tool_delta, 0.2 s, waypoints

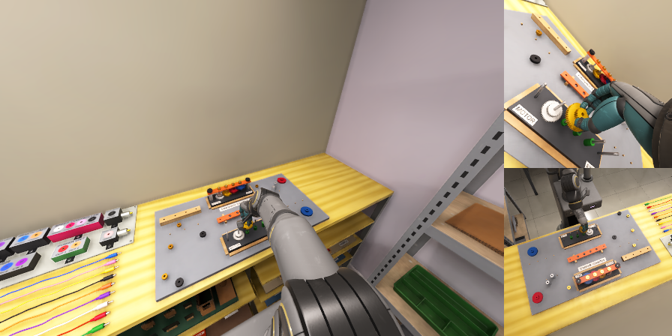R -20 518 423, 0 100 0, -44 0 90, 16, tips 13 24 105, 20 53 105, 5 51 106. Base. Camera 625, 0 55 83, 100 0 0

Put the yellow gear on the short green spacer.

R500501521500500500485t499507499i500499500m500495498 B500500500
